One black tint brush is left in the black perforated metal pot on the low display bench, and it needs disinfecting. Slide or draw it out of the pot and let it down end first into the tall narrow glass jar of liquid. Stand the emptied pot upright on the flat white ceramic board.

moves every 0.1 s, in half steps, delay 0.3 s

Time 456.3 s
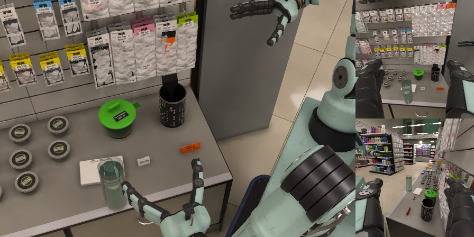C553 R566756544419507442442503582152t500408677i515590678m485590678e642673546 L493745391461507592592498539152t500592677i515409678m485409678e556660339

hold
R494504499501502496500t500504500i500497500m500497500
R485508494504504493500t500507500i500493500m500493500
R474514489507508487500t500509500i500490500m500490500
R465522485511512480500t500510500i500490500m500490500
R457526483515514475500t500509500i500490500m500490500
R450530479515516473500t500507499i500490499m500490499
R446532478516518471500t500506499i500490499m500490499
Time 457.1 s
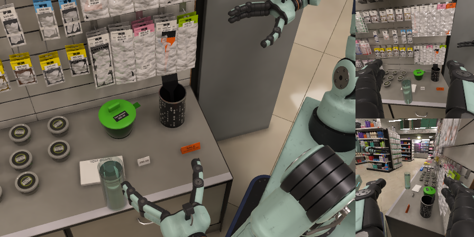C553 R562758543417515446446504584141t500417677i515581679m485581679e641671544 L493745392461507592592498539152t500592677i515409678m485409678e556660339

R444532478518520469500t500506500i500490500m500490500
R446532478518520468500t500507500i500490500m500490500
R446532478518518468500t500508500i500489500m500489500
R443534480518518469500t500508500i500489500m500489500
R441534479518520469500t500508500i500495500m500495500
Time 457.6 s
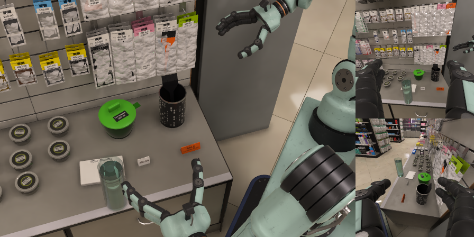C553 R548767538417542462460504592113t500429677i515565678m485565678e639663533 L493745391461507592592498539152t500592677i515409678m485409678e556660339

R444534478518520469500t500508500i500495500m500495500
R444532478518518469500t500509500i500496500m500496500
R449530481515516473500t500498500i500499500m500499500
R460524488511512480500t500504500i500493500m500493500
R471518493509508488500t500499500i500499500m500499500
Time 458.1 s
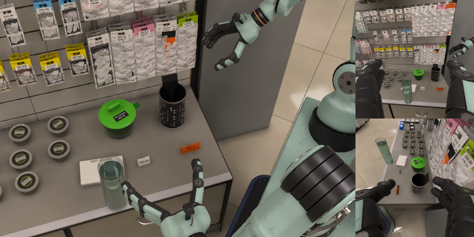C553 R533777533428568483476498597089t500441677i515553678m485553678e634659527 L493745391461507592592498540152t500592677i515409678m485409678e556660339

R473518493507508489500t500504500
R472518495507508487500t500504500i500499500m500499500
R472520495507506489500t500512499i500492499m500492499
R472524497506506491500t500502500i500501500m500501500e438498468
R471526501506506491500t500499500e434500467
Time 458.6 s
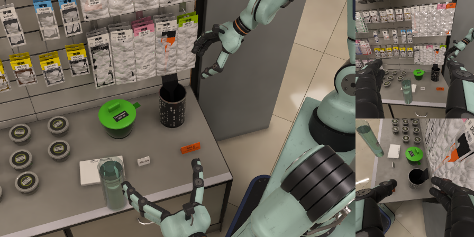C553 R524784531439579496485494599082t500445677i515550678m485550678e624660527 L493745392461507592592498539152t500592677i515409678m485409678e556660339

R469528500506506491500
R469526500506506493500
R470528503504504493500
R465538508504504493500
R462548513503504495500
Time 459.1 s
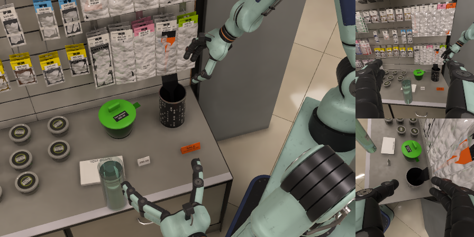C553 R517791530446584502489490599079t500448677i515550678m485550678e607660520 L492745391461507592592498540152t500592677i515409678m485409678e556660339

R467542510
R477530509
R490514506
hold
R500498500
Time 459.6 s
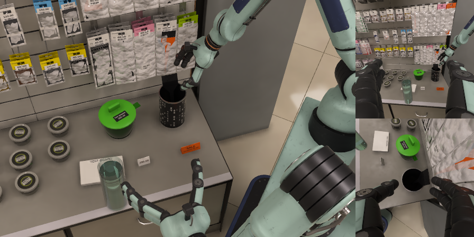C553 R508802532450586506491488599079t500448677i515550678m485550678e590666516 L492745391461507592592498539152t500592677i515409678m485409678e556660339

hold
R498502501
R490514508500498500500
R482528516
R476536521500496500500
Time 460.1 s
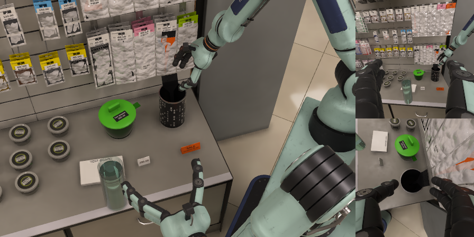C553 R507803533449586506491488599079t500448677i515550678m485550678e588667515 L493745392461507592592498539152t500592677i515409678m485409678e556660339

R475536516
R479532511500496500500
R483528504
R485526500
R486524497
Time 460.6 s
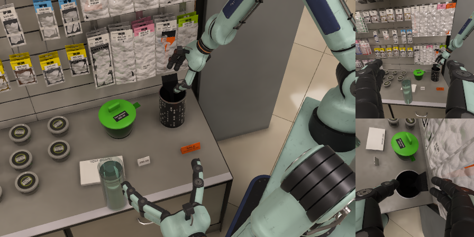C553 R502810536450586504488488599079t500448677i515550678m485550678e582673520 L493745391461507592592498539152t500592677i515409678m485409678e556660339

R487524495
R488520497e474514487
R492512498e485508492
Re495502495
Re500500498
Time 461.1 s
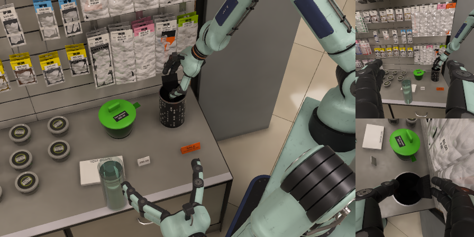C553 R498817536450586504487488598079t500448677i515550678m485550678e574679519 L493745391461507592592498539152t500592677i515409678m485409678e556660339

Rt500502500i500498500m500498500
Rt500505500i500495500m500495500
hold
Rt500505500i500495500m500495500
Rt500505500i500495500m500495500
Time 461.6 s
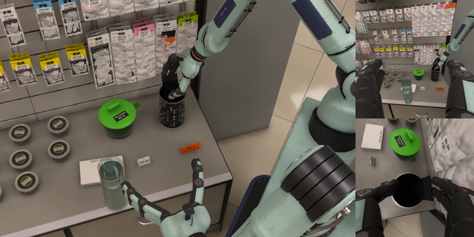C553 R498818536450586504487488598078t500449677i515550678m485550678e572680518 L493745391461507592592498539152t500592677i515409678m485409678e556660339

Rt500505500i500495500m500495500
Rt500505500i500495500m500495500
Rt500505500i500495500m500495500
Rt500505500i500495500m500495500
Rt500505500i500495500m500495500
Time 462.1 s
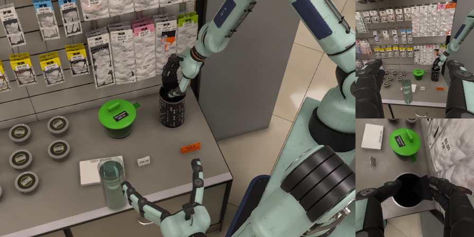C553 R498818536450586504487488598062t500457677i515542678m485542678e572680518 L493745391461507592592498539152t500592677i515409678m485409678e556660339

Rt500505500i500495500m500495500
Rt500505500i500495500m500495500
Rt500505500i500495500m500495500
Rt500505500i500495500m500495500
Rt500505500i500495500m500495500
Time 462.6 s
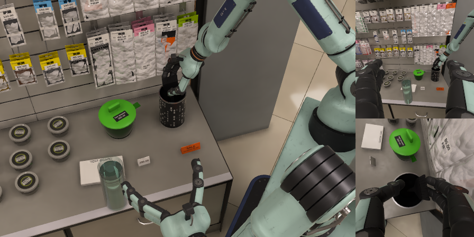C553 R498818536450586504487488598047t500465677i515535678m485535678e572680518 L493745391461507592592498539152t500592677i515409678m485409678e556660339

Rt500505500i500495500m500495500
Rt500505500i500495500m500495500
Rt500505500i500495500m500495500
Rt500505500i500495500m500495500
Rt500505500i500495500m500495500
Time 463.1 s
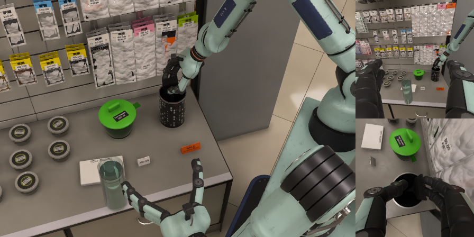C553 R498818536450586504487488598032t500472677i515527678m485527678e572680518 L493745391461507592592498539152t500592677i515409678m485409678e556660339

Rt500505500i500495500m500495500
Rt500505500i500495500m500495500
Rt500505500i500495500m500495500
Rt500505500i500495500m500495500
Rt500505500i500495500m500495500
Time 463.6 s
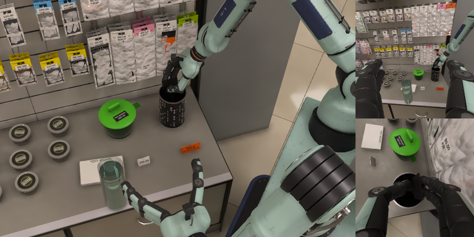C553 R498818536450586504487488598017t500480677i515520678m485520678e572680518 L493745391461507592592498539152t500592677i515409678m485409678e556660339

Rt500505500i500495500m500495500
Rt500505500i500495500m500495500
Rt500501500i500499500m500499500
Rt500509495i500492496m500493496
Rt500518490i500486493m500486493
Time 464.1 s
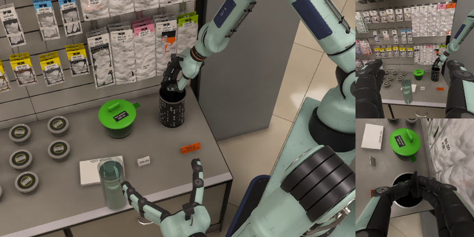C553 R498818536450586504487488598004t500487677i515514679m485513678e572680518 L493745391461507592592498539152t500592677i515409678m485409678e556660339

Rt500523487i500482491m500482491
Rt500522488m500484493
hold
Ri500484493
hold
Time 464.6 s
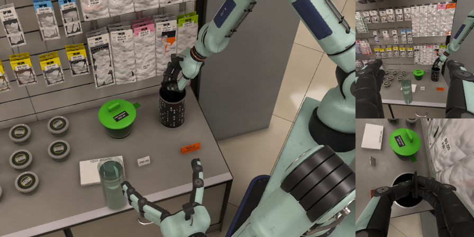C553 R498818536450586504487488598000t500489676i515511677m485511677e572680518 L493745391461507592592498539152t500592677i515409678m485409678e556660339

R502494500
R503478497500500502500
R504458491499500504500
R506436485499500504500
R509420482499500504500
R509404480499500506500
R510396478499498506500
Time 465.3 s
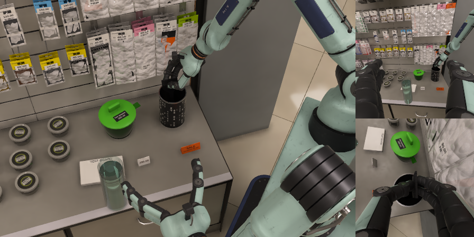C553 R498814535448585504487488598000t500489676i515511677m485511677e576677518 L493745392461507592592498539152t500592677i515409678m485409678e556660339

R508392475499498506500e602462530
R505394470499498506500e592468519
R492398451499498506500e573472504
R479410437499498504500e544478490
R463434425498498501500e508486475
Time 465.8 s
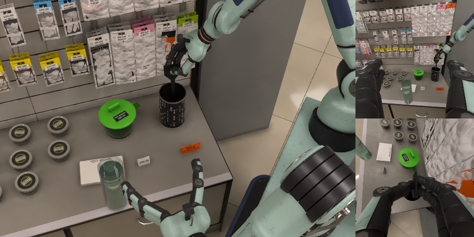C553 R500789530444583503488488598000t500489676i515511677m485511677e598665521 L493745392461507592592498539152t500592677i515409678m485409678e556660339

R454450414e484490465
R451458409500498500500
R449460409500496500500
R449460409
R447462408500498502500
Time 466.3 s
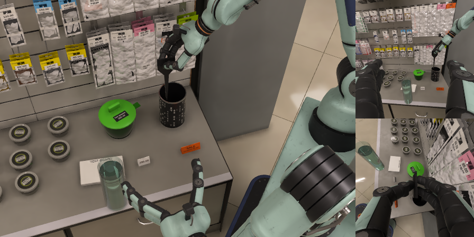C553 R494768513441581501487489598000t500489676i515511677m485511677e606659517 L493745391461507592592498539152t500592677i515409678m485409678e556660339

R447464406
R447470406500498500500e454506451
R445476406500496500500
R446482404
R446490404500498502500
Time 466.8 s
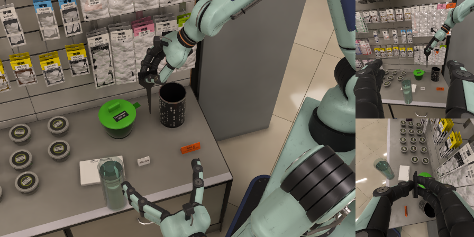C553 R480757488441581500485489598000t500489676i515511677m485511677e597659507 L493745391461507592592498539152t500592677i515409678m485409678e556660339

R444494401
R444500403500498502500
R447502406e447528439
R455502417500498502500e455528441
R462502431e463526451
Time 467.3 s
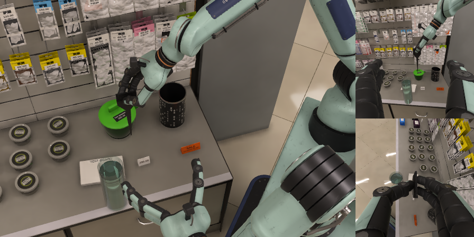C553 R465753462441581499483489598000t500489676i515511677m485511677e582664494 L493745391461507592592498540152t500592677i515409678m485409678e556660339

R471502450500498502500e471522466
R480500466e481514477
R490500483
R497498495
hold
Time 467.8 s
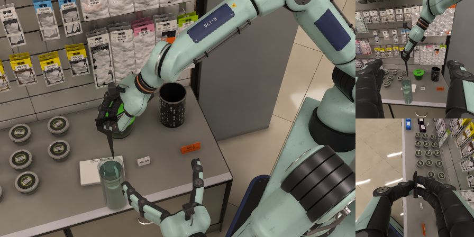C553 R453754442441581498481489598000t500489676i515511677m485511677e570671481 L493745391461507592592498540152t500592677i515409678m485409678e556660340

hold
R500518500
R500538500
R500560500
R500572500
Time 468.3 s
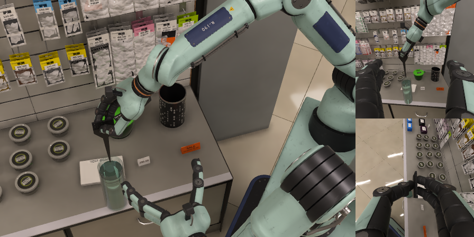C553 R452754440441581498481489598000t500489676i515511677m485511677e569672480 L493745391461507592592498539152t500592677i515409678m485409678e556660339

R500580498
R502586499e478522474
R502586500500500500500e477524469
R502584500e477526467
R500574500e481526468
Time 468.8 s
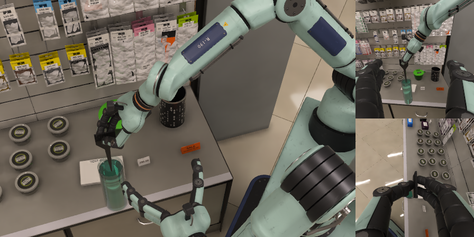C553 R452770440441581498481489597000t500489676i515511677m485511677e565676477 L493745391461507592592498539152t500592677i515409678m485409678e556660339

R500562500e485522471
R500552500e486520474
R501548502e488520474
R500542500e490518475
R500534500t500517492i500488495m500488495e491516477
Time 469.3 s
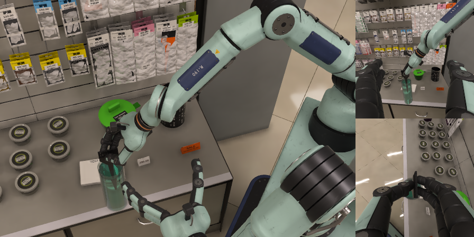C553 R452791439441581498481489597000t500489676i515511677m485511677e560683469 L493745391461507592592498539152t500592677i515409678m485409678e556660339

R500518500500500500500t500506498i500496499m500496499e495508486
Rt500499500i500501500m500501500e500504494
hold
Rt500500499
Rt500500499i500501500m500501500
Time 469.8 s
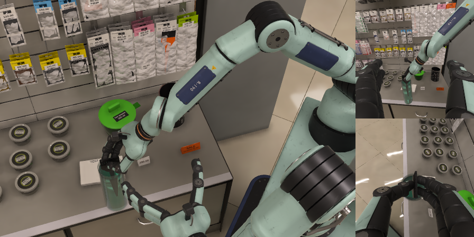C553 R452801439441581498481489597001t500488676i515512677m485512677e557687464 L493745391461507592592498539152t500592677i515409678m485409678e556660339

Rt500498500i500503500m500503500
Rt500496500i500505500m500505500
Ri500503500m500503500
Rt500497500i500502500m500502500
Rt500498500
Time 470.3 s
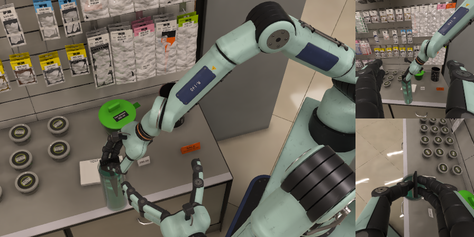C553 R452801439441581498481489597006t500486676i515514678m485514678e557687463 L493745391461507592592498539152t500592677i515409678m485409678e556660340

Rt500498500i500501500m500501500
hold
hold
hold
R500482502t500497500i500503500m500503500
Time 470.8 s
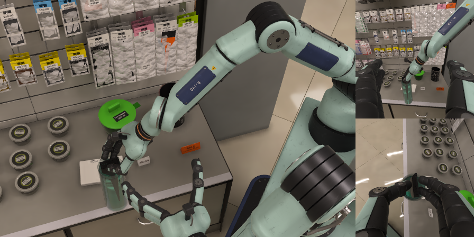C553 R452801439441581498481489597014t500481676i515518678m485517677e557687463 L493745391461507592592498539152t500592677i515409678m485409678e556660340

R501460502
R505444505t500494500i500506500m500506500
R511444513500504500500t500492500i500508500m500508500
R528460536498510500500t500490500i500510500m500510500
R547482559498514500500t500489500i500511500m500511500e538456503
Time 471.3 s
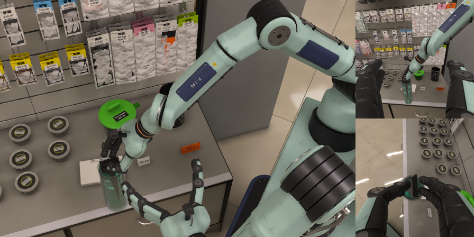C553 R452797440441581498481489597019t500478676i515520678m485520678e558685466 L493745391461507592592498539152t500592677i515409678m485409678e556660340

R559496577496516499500t500489500i500511500m500512500e546456491
R563502584496520499500t500489500i500512500m500512500e546460483
R565504586498520500500t500489500i500512500m500511500e545466476
R567504587498520500500t500489500i500512500m500511500e541470469
R567510585498520500500t500489500i500511500m500511500
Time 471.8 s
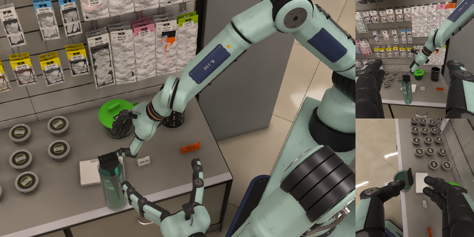C553 R461788451441581501490491599047t500464676i515534678m485534678e568674469 L493745391461507592592498539152t500592677i515409678m485409678e556660339

R567514587498522500500t500489500i500511500m500512500
R565518586498522500500t500489500i500511500m500512500e519498455
R565522586498520500500t500489500i500512500m500512500e511504464
R563526584498520500500t500489500i500512500m500511500e501512463
R564528582498520500500t500489500i500511500m500511500e492518465
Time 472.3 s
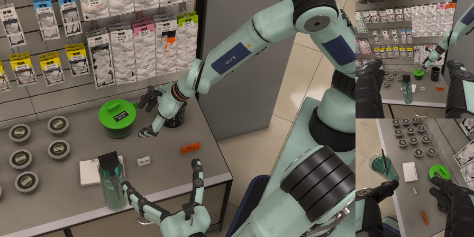C553 R479790474442581510508494599082t500447676i515551678m485551678e578668458 L493745391461507592592498539152t500592677i515409678m485409678e555660339

R564534582498520500500t500488500i500511500m500511500e482524473
R562538582498520500500t500488500i500510500m500510500e471528483
R560540581498520500500t500492500e465532491
R560540581498520500500t500497500i500503500
R560542581498518500500t500501500
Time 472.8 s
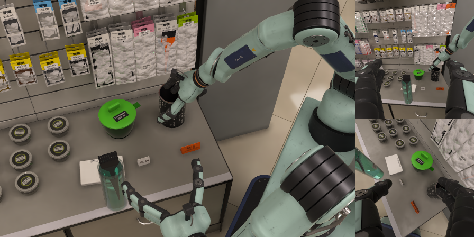C553 R496797497444581518526497597117t500429676i515569678m485569678e578671450 L493745391461507592592498539152t500592677i515409678m485409678e556660339

R557542578498518500500t500501500
R537548567498514500500
R514552551498510500500
R496544532
R490532516500502500500
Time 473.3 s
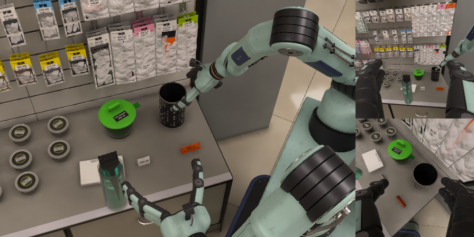C553 R512808518448582525542499591129t500423677i515575678m485575678e567680451 L493745391461507592592498539152t500592677i515409678m485409678e556660339

R492516506
R497506503
hold
R500500500
R498502500
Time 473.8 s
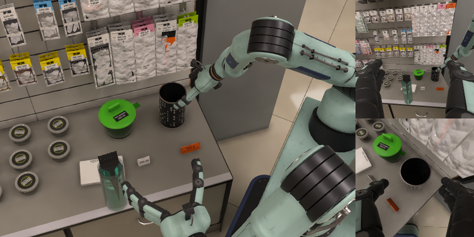C553 R513818526449582526546500589130t500423677i515575678m485575678e557690455 L493745391461507592592498539152t500592677i515409678m485409678e556660339

R491514504
R481530510
R472544514e468544513
R467552516t500502500i500499500m500498500e464552514
R465554518t500505500i500495500m500495500e464558514
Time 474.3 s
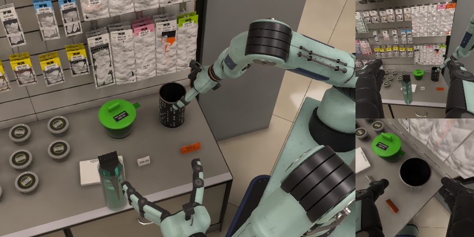C553 R511820527449582527546500589130t500423677i515575678m485575678e556692455 L493745391461507592592498539152t500592677i515409678m485409678e556660339

R467552516t500505500m500495500e468556513
R474542514501502502500i500495500m500495500e477546511
R481530510t500502500i500496500m500496500e484532506
R491516504t500502500e491518502
Rt500503500e498506500
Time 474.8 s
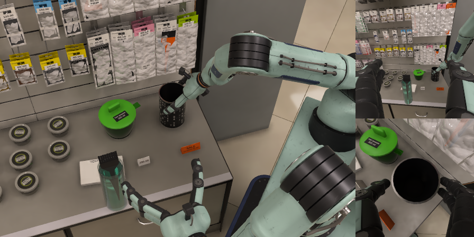C553 R503834531449582527546500589121t500427676i515571678m485571678e547705459 L493745391461507592592498539152t500592677i515409678m485409678e556659339

Rt500504501i500495501m500495501
Rt500499500i500499500m500498500
Rt500502500i500496500m500496500
Rt500505500i500494500m500494500
Rt500509500i500491500m500491500
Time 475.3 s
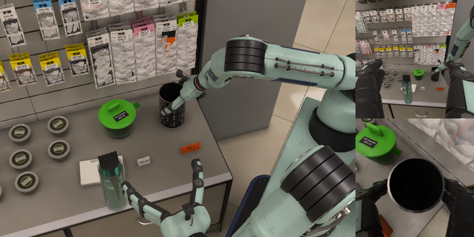C553 R501837532449581528547500588112t500431677i515566679m485566678e545710460 L493745391461507592592498539152t500592677i515409678m485409678e556660339

Rt500511500i500489500m500489500
Rt500509500i500490500m500502500
R500500500t500499500i500498500m500498500
Rt500510501i500491500m500489500
Rt500520499i500483499m500481499
Rt500525499i500481499m500481499
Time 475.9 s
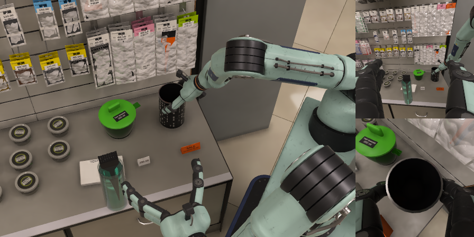C553 R501836532449581527547500588097t500438677i515557678m485557678e545710460 L493745391461507592592498539152t500592677i515409678m485409678e556660339

Rt500527498i500478498m500478498
Rt500527497m500477498
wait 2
R500482500500496500500
R499462498500494500500
R495444486500490500500
R491436469500484500500
R485436447500476500500
R477444428498472500500
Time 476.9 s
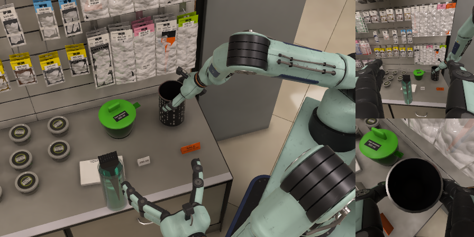C553 R501832532448581526544500590094t500440677i515557678m485557678e546706460 L493745392461507592592498539152t500592677i515409678m485409678e556660339

R473452417498468500500
R470458414500466500500
R463466418500464500500
R455472425500464500500
R446480437498464500500
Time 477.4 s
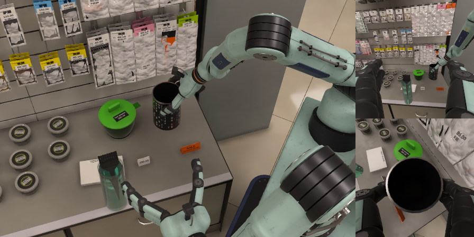C553 R495817515443581513521500598094t500440677i515556678m485557678e556690458 L493745391461507592592498539152t500592677i515409678m485409678e556660339

R440488444498464500500
R434496450500464500500
R431500454500464500500
R428502457498464501500
R426504459498464501500
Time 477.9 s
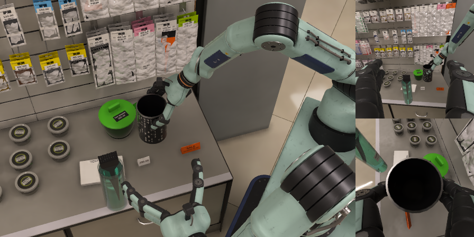C553 R481812496443582494488499599094t500440677i515556678m485557678e560684461 L493745392461507592592498539152t500592677i515409678m485409678e556660339

R423508460498462500500
R421510460498462500500
R422512464500464502500
R423510462500466502500e460570511
R426510465500470502500e463574509
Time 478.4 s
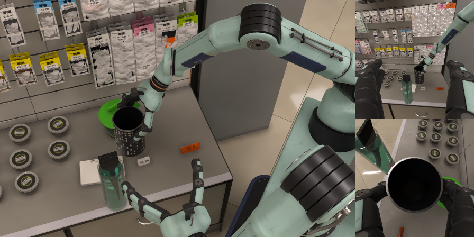C553 R461813484449582475456500590094t500440677i515556678m485557678e553692469 L493745391461507592592498540152t500592677i515409678m485409678e556660339

R432510468500472502500e466576514
R440516475500474502500e468578521
R450528479500476502500e471582526
R465536483498482501500e476578521
R482536491498490501500e486556515
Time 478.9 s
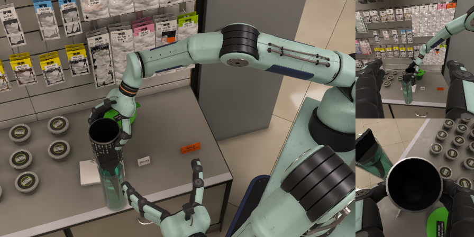C553 R442817474458582461431500573094t500440677i515556678m485557678e542711473 L493745391461507592592498540152t500592677i515409678m485409678e556660340

R495526497500496502500
R500512500500498502500
hold
hold
hold
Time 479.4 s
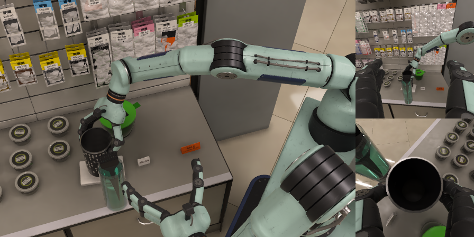C553 R436825471464582456423500564094t500440677i515556678m485557678e537728478 L493745391461507592592498539152t500592677i515409678m485409678e556660339

R500508500
R500520500
R500528502
R500526500
R500522500
R500516500
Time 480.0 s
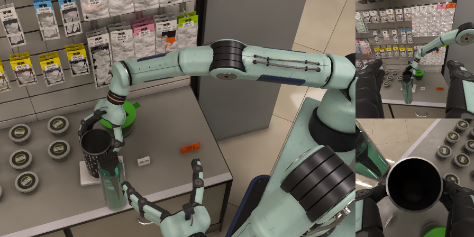C553 R436827471463582455423500564094t500440677i515556678m485557678e537730478 L493745391461507592592498539152t500592677i515409678m485409678e556660339

hold
hold
hold
R500500500t500520499i500483499m500483499
Rt500507500i500494500m500494500
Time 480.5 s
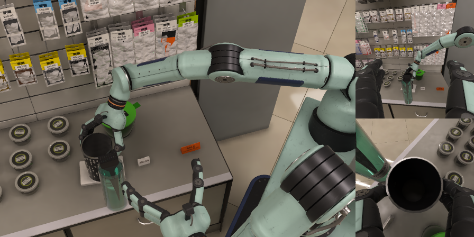C553 R436832471463582455423500564094t500440677i515556678m485557678e536734479 L493745391461507592592498539152t500592677i515409678m485409678e556660339

Rt500499500i500501500m500501500
hold
Ri500501500m500501500
Rt500500501i500501500m500501500
Rt500498500i500503500m500503500
Rt500494500i500507500m500507500
Rt500494500i500507500m500507500
Rt500497500i500505500
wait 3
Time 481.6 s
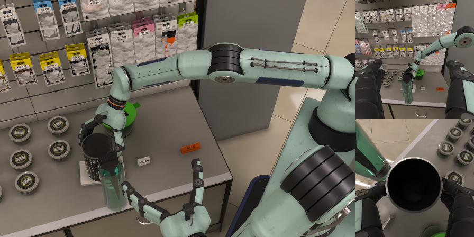C553 R436833471463582455423500564109t500432677i515564678m485564678e536734479 L493745391461507592592498539152t500592677i515409678m485409678e556660339

hold
R502498500
R506488508t500496500i500504500m500504500
R513474516t500493500i500508500m500508500
R517462521
R519456521
R521454524500500500500
R522452526
